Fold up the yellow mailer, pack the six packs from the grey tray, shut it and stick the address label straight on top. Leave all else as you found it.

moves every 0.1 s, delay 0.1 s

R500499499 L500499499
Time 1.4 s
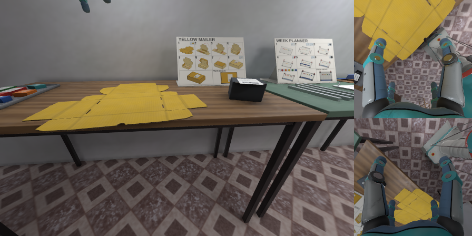C527 R563467306500600500401500487126t500427623i572500623m500572623r428500623e625424269 L447470330500600501599500514126t500573623i573500623m500427623r427500623e401429275 E493527

R500496499 L500496499
R500489499e502501506 L500489499e499499503
R500481498501500500500e503497509 L500480498e498495504
R500476499e502491508 L500475498e499490503
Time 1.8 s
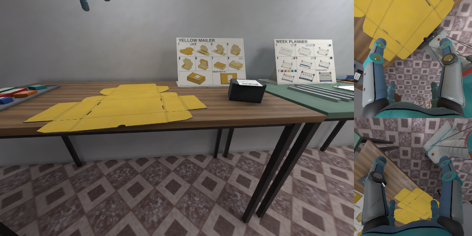C527 R563467306499600500401499487126t500427623i572500623m500572623r428500623e625427270 L447470330500600501599500514126t500573623i573500623m500427623r427500623e401432275 E493527

R500472499e500489507 L501472499e502487502
R500474499e500488506 L500474500e502486502
R500478499e500487505 L500478499e501485501
R500479499e500487505 L500479499e501485501
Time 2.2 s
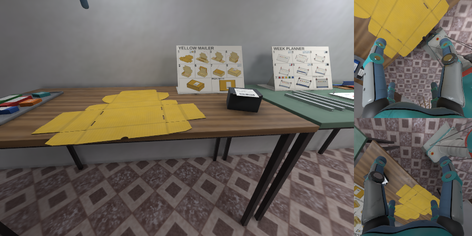C527 R563466306499600500401499487126t500427623i572500623m500572623r428500623e625432273 L447469330500600501599500514126t500573623i573500623m500427623r427500623e402436277 E493527

R500478499e500488505 L500478499e501486501
R501481500e500490506 L500482500e500488502
R500489500e501495506 L500490500e499493502
Re500500505 Le499499502
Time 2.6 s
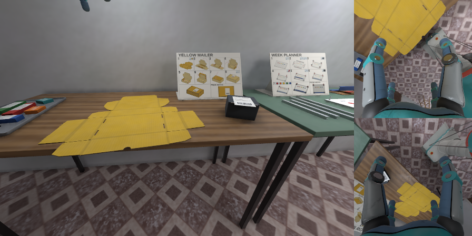C527 R563467306499600500401499487126t500427623i572500623m500572623r428500623e625436276 L447470330500600501599500514126t500573623i573500623m500427623r427500623e402439277 E493527

hold
hold
hold
hold
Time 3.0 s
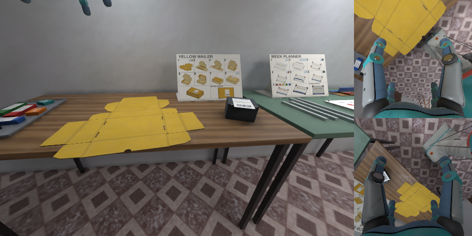C527 R563469306499600500401500487126t500427623i572500623m500572623r428500623e626438277 L447471330500600500599500514126t500573623i573500623m500427623r427500623e402440278 E493527

B500500502
B500500509
B500500522
B499500535
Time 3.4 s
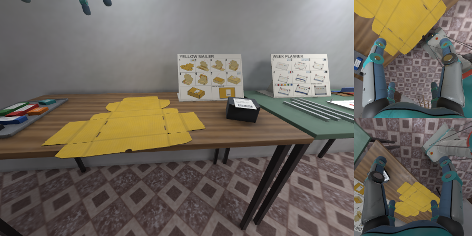C527 R563469306499600500401499487126t500427623i572500623m500572623r428500623e626437276 L447471330500600500599500514126t500573623i573500623m500427623r427500623e402440279 E493527

R499498499 L499498498 B499502544
B499503553
L499499500 B499505561
R499499500 B499506569
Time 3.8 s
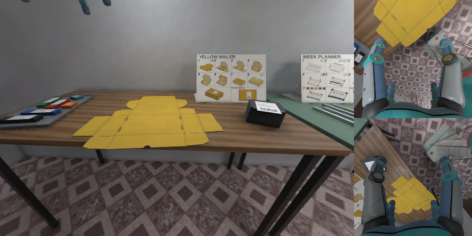C527 R562468306499600500401499487126t500427623i572500623m500572623r428500623e627437274 L447471330500600501599500514126t500573623i573500623m500427623r427500623e403440280 E493527

B499508573
L500499499 B499511574
R500499500 B500514575
B500516577
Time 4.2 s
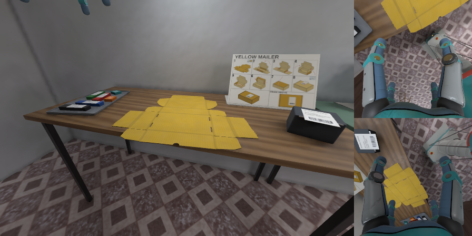C527 R562468306499600500401499487126t500427623i572500623m500572623r428500623e627437274 L446471330500600501599500514126t500573623i573500623m500427623r427500623e403440281 E493527

R499499500 L499498500 B501519573
B502521570
B503524560
B502526548
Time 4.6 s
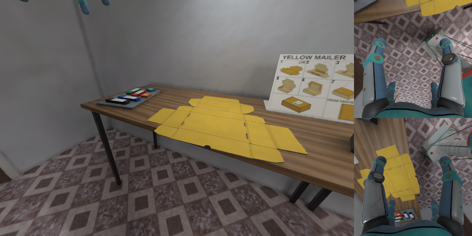C527 R562468306499600500401499487126t500427623i572500623m500572623r428500623e627437274 L446471330500600501599500514126t500573623i573500623m500427623r427500623e403440280 E493527

R501499499 B502528536
R502498498500500500500 B502530530
L500498499 B502531519
R500499500 B502532507
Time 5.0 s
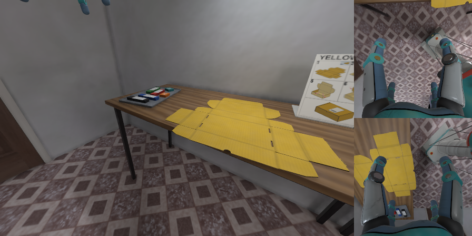C527 R562468306500600500401500487126t500427623i572500623m500572623r428500623e626437277 L446471330500600501599500514126t500573623i573500623m500427623r427500623e402440278 E493527

B506533503
B516533499
L499500502 B529533486
R500501506 B540532481
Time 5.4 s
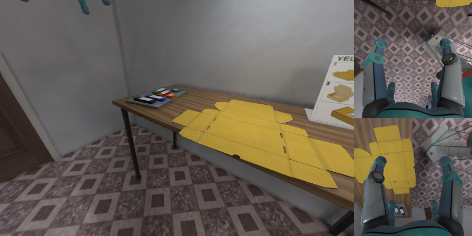C527 R562468306500600501401500487126t500427623i572500623m500572623r428500623e626438277 L446471330500600501599500514126t500573623i573500623m500427623r427500623e402440278 E493527

B549531479
B556530478
B560529478
R501499499 L500499500 B562528478
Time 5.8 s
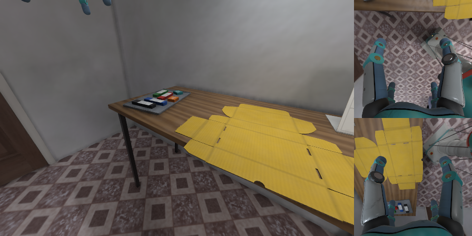C527 R562468306500600500401500487126t500427623i572500623m500572623r428500623e626438274 L447471330500600501599500514126t500573623i573500623m500427623r427500623e402440275 E493527

B560527478
B556526477
B549525477
B539525476
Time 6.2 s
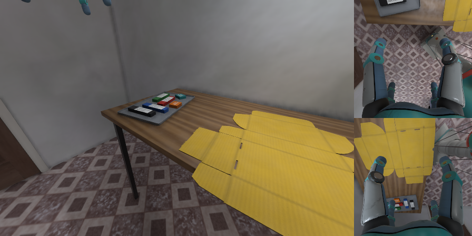C527 R563469306500600500401500487126t500427623i572500623m500572623r428500623e626437274 L447471330500600500599500514126t500573623i573500623m500427623r427500623e402440275 E493527

B528524476
B515524476
B505524472
B500524471
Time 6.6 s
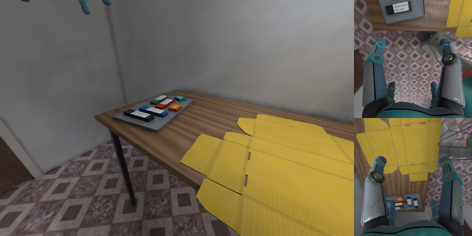C527 R563469306500600500401500487126t500427623i572500623m500572623r428500623e625437278 L447471330500600500599500514126t500573623i573500623m500427623r427500623e401440276 E493527

L502498498 B497522476
B496520472
B494519466
B493518456
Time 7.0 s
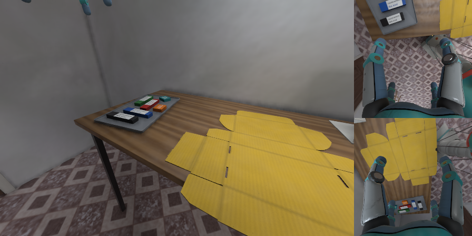C527 R562469306500600500401500487126t500427623i572500623m500572623r428500623e625437280 L447471330500600500599500514126t500573623i573500623m500427623r427500623e401440276 E493527

B492516454
B491514445
R501499500 L501499500 B491512440
B491509437
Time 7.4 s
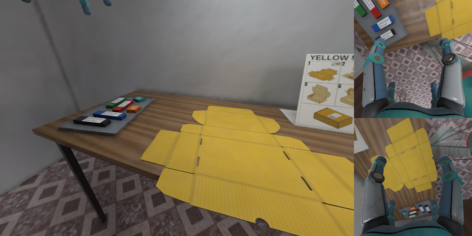C527 R563469306500600500401500487126t500427623i572500623m500572623r428500623e624438281 L447471330500600500599500514126t500573623i573500623m500427623r427500623e400440276 E493527

B491507434
L500499500 B492504432
B493502431
R500499500 B494500430
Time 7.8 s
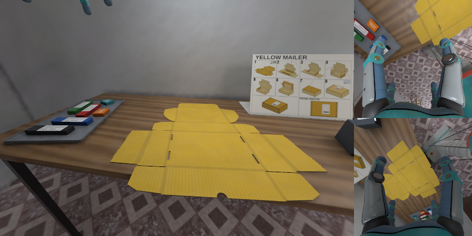C527 R563468306499600500401500487126t500427623i572500623m500572623r428500623e624438280 L447471330500600501599500514126t500573623i573500623m500427623r427500623e401440276 E493527

B495498433
B495495440
B495493447
B496492456
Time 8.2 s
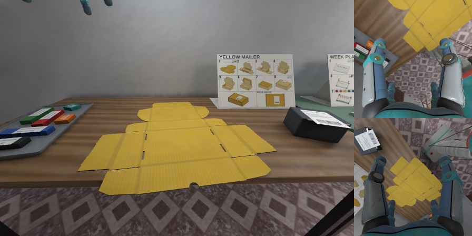C527 R563468306500600500401500487126t500427623i572500623m500572623r428500623e625438279 L447471330500600501599500514126t500573623i573500623m500427623r427500623e401440277 E493527

B497490466
B498489478
R499499500 L499499499
L498498498
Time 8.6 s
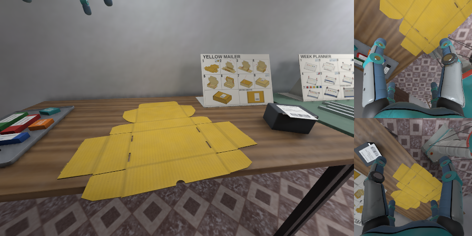C527 R563469306500600500401500487126t500427623i572500623m500572623r428500623e626437277 L447471330500600500599500514126t500573623i573500623m500427623r427500623e402440277 E493527

hold
R499498499
hold
hold
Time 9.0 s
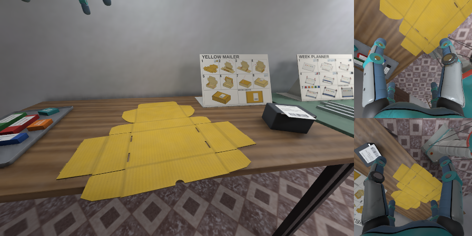C527 R563468306500600500401500487126t500427623i572500623m500572623r428500623e625438277 L447471330500600501599500514126t500573623i573500623m500427623r427500623e402440278 E493527

hold
B500500500
E508506
E524518
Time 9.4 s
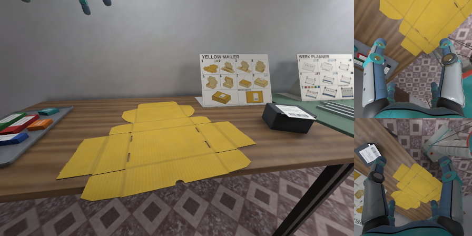C527 R563468306500600500401500487126t500427623i572500623m500572623r428500623e625437277 L447471330500600501599500514126t500573623i573500623m500427623r427500623e402440278 E493527

E538528
E537527
hold
hold
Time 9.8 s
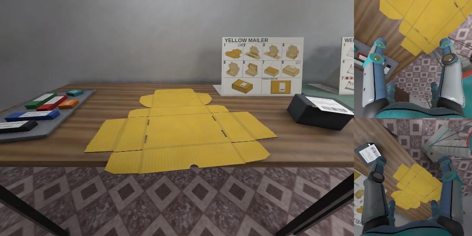C533 R573466298500600500400500501126t500427623i572500623m500572623r428500623e631435260 L462469338500600501600500500126t500573623i573500623m500427623r427500623e410438292 E501533

hold
hold
hold
hold
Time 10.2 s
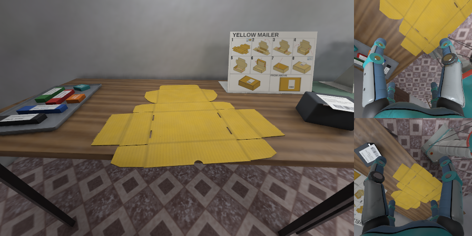C534 R574466296500600500400500504126t500427623i572500623m500572623r428500623e632435257 L464469339500600501600500498126t500573623i573500623m500427623r427500623e411437294 E502534

hold
Lt500502499i502500499m500498499r498500499
Lt500511495i511500495m500489495r489500495
Lt500522486i523500486m500477486r477500486
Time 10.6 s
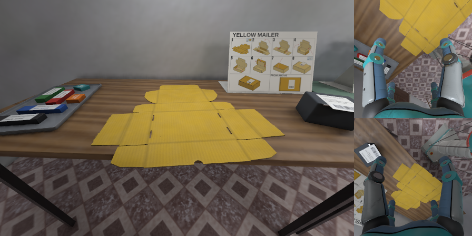C534 R574466296500600500400500504126t500427623i572500623m500572623r428500623e632435257 L464469339500600501600500498126t500574623i574500623m500426623r426500623e411437294 E502534

Lt500527480i528500479m500472479r472500479
Lt500522481i523500480m500477480r477500480
hold
Lt500505494
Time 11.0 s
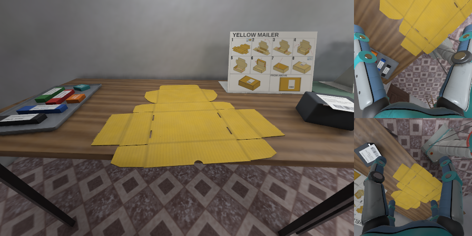C534 R574466296500600500400500504126t500427623i572500623m500572623r428500623e632435257 L464469339500600501600500498126t500602603i601500604m500399604r399500604e411437294 E502534

hold
hold
Rt500498499i502500499m500502499r498500499
Rt500489495i511500495m500511495r489500495
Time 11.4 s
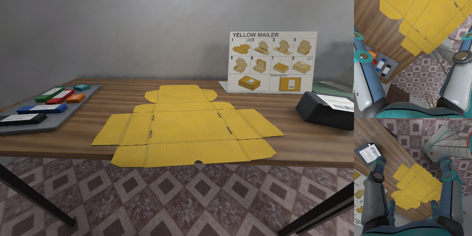C534 R574466296500600500400500504126t500427623i572500623m500572623r428500623e632435257 L464469339500600501600500498126t500604600i604500600m500396600r396500600e411437294 E502534

Rt500477486i523500486m500523486r477500486
Rt500472479i528500479m500528479r472500479
Rt500478481i523500480m500523480r477500480
Ri514500486m500514486r486500486
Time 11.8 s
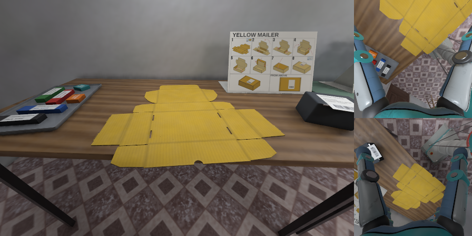C534 R574466296500600500400500504126t500403608i595500609m500595609r405500609e632435257 L464469339500600501600500498126t500604600i604500600m500396600r396500600e411437294 E502534

hold
hold
hold
R490515512500494500500t500506505i491500508m500491508r509500508 L497511495500486500500t500495505i495500505m500505505r505500505e491497496
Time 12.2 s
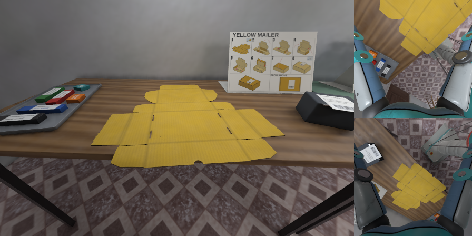C534 R574466296500600500400500504126t500396600i604500601m500604601r396500601e632435257 L464469339500600501600500498126t500604600i604500600m500396600r396500600e411437294 E502534

R480531525500488500500t500512510i487500511m500487511r513500511 L493523491500471500500t500490508e483499494
R476538530500486500500t500510508i489500509m500489509r511500509 L491527490500466500500i497500504m500503504r503500504
R477538530500486500500t500502499i496500502m500496502r504500502 L492527490500466500500t500497501i497500503m500503503r503500503
R478536529501486500500i502500497m500502497r498500497 L493526489500466500500t500508493i503500497m500497497r497500497
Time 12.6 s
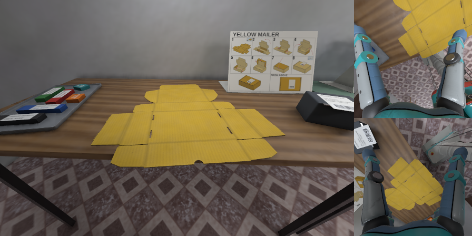C534 R566479307500600500401500487126t500413616i590500613m500590613r410500613e627439266 L461478336500600501593500538126t500590614i598500607m500402607r402500607e406438292 E502534

R477536529501485500500t500497495i508500492m500508492r492500492 L493527489500465500500t500503498i490500508m500510508r510500508
R476536529500485500500t500505503i515500485m500515485r485500485 L492527490500466500500t500502496i499500500m500501500r501500500
R477537529500486500500t500512509 L492527490500466500500t500500498i499500500m500501500r501500500
R477537529501486500500 L492527490500466500500i502500498m500498498r498500498
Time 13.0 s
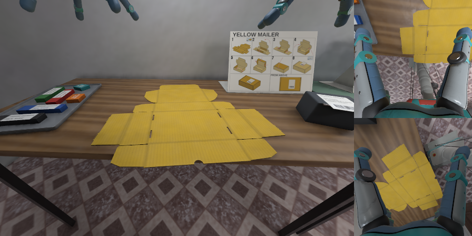C534 R556496320500600499406500465126t500410612i596500609m500596609r404500609e618448279 L458491331500600500561500579126t500595609i594500610m500406610r406500610e399441291 E502534

R477536529501486500500t500512508 L493526489500466500500t500500499i496500503m500504503r504500503
R477537529501486500500t500502501i500500501m500500501r500500501 L492527489500465500500t500490507i481500512m500519512r519500512
R477537529501486501500t500511504i488500511m500488511r512500511 L492527490500466500500t500498502i496500503m500504503r504500503
R477537529501486500500t500502501i497500503m500497503r503500503 L492527489500466500500t500500499i505500496m500495496r495500496
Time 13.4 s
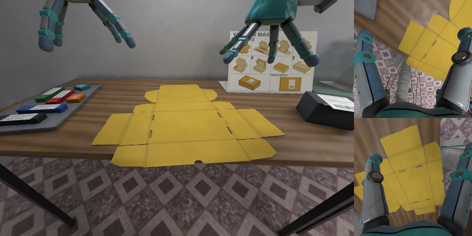C534 R546513333500600499416500445126t500421620i601500604m500601604r399500604e606458289 L455504327500600500513500599126t500592610i587500615m500413615r413500615e394445289 E502534

R477535529501486500500t500501501i490500507m500490507r510500507 L493526489500466500500t500504497
R477536530501486500500i492500505m500492505r508500505 L492527489500466500500
R478536529501487500500t500499500i491500505m500491505r509500505 L492527490500466500500
R484537520501490500500i491500506m500491506r509500506 L493527490500466500500i501500499m500499499r499500499
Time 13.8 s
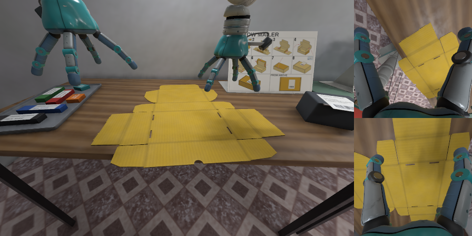C534 R535530347500600499430500429126t500423621i590500613m500590613r410500613e589468296 L451516323500600500462500593126t500595608i595500609m500405609r405500609e390449288 E502534

R490536512501494500500i490500506m500491506r509500506 L493524490500468500500
R496536506t500501501i488500508m500488508r512500508 L496514493500480500500
R499534501i495500504m500494504r506500504
R500521499t500497498i495500503m500494504r506500504 L500499499500499500500
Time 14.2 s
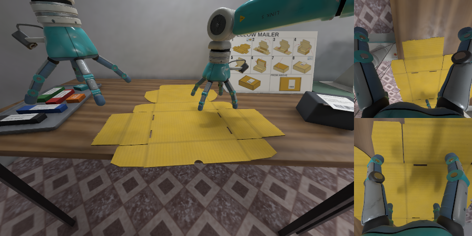C534 R532547352500600500436500424126t500424621i579500620m500579620r421500620e577478297 L449525320500600500431500573126t500595608i595500608m500405608r405500608e387454287 E502534

R500505499t500507502i486500505m500485505r515500505
Rt500521505i467500507m500467507r533500507
Rt500501500i495500502m500495502r505500502
Rt500495499i509500497m500510497r490500497
